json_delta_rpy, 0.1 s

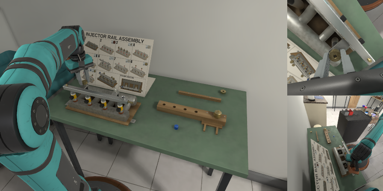R 313 382 138, 0 0 -100, -100 1 0, 27. Camera 50 -420 671, 48 62 -62, 78 -63 -3

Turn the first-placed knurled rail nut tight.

{"arm": {"rotation": {"roll": 0.0, "pitch": 0.0, "yaw": -11.9}, "grip": 0.00}}
